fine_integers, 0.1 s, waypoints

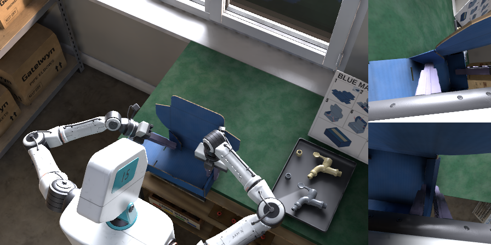R 445 -120 791, 0 1 -100, 3 -100 -1, 19. L 487 82 773, 30 -81 -50, 1 -52 85, 0. Base. Camera -314 -509 2549, 44 29 -85, 50 -86 -3
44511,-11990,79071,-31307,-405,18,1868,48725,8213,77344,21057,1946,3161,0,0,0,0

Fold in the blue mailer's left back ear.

44467,-12012,79018,-31411,-265,81,993,47310,9977,78072,20999,1958,3316,49,-6,-3,5
